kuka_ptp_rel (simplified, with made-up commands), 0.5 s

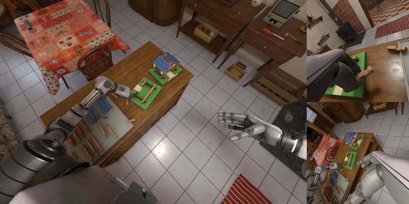R joints -35 128 120 12 36 167, 399 -174 427, -50 80 -33, 77 24 -59, 96, tips 15 -12 123, 26 105 124, 5 106 125, -16 106 122, -40 102 103. L joints -6 39 101 76 -74 -66, 393 356 73, 3 -6 -100, -37 93 -7, 8, tips 15 -34 124, 21 -57 126, 5 -57 125, -12 -42 56, -27 -39 52. Torso joints 770. Base. Head 30 69. Camera 208 28 837, 31 18 -93, 50 -87 0

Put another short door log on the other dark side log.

R: PTP_REL {A1 -0.02, A2 -0.18, A3 0.15, A4 -0.26, A5 -0.13, A6 0.16}
L: PTP_REL {A1 27.59, A2 -14.76, A3 -28.61, A4 -12.84, A5 -26.89, A6 -28.07}
L: GRIP(0.0)
